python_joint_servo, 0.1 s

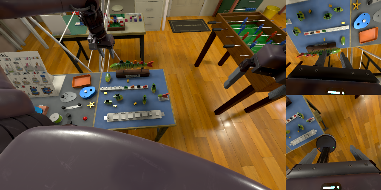R joints -17 139 44 121 -75 47 154, 386 -218 1229, 0 0 -100, 0 -100 0, 110. L joints 125 52 -132 90 -71 15 133, 547 361 1074, 14 2 -99, -14 99 0, 46. Torso joints 803. Base. Head 18 59. Camera 120 22 1498, 49 16 -86, 30 -95 0
right.servo_j([-0.291, 2.418, 0.767, 2.114, -1.314, 0.825, 2.687])
right.gripper.move(0.110)
left.servo_j([2.186, 0.913, -2.302, 1.576, -1.237, 0.265, 2.317])
left.gripper.move(0.046)
torso.move(0.803)
base.move(0.000, 0.000, 0.000)
head.move(0.307, 1.028)

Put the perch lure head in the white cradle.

right.servo_j([-0.293, 2.417, 0.767, 2.116, -1.312, 0.822, 2.690])
left.servo_j([2.044, 0.982, -2.239, 1.504, -1.177, 0.169, 2.242])
torso.move(0.804)
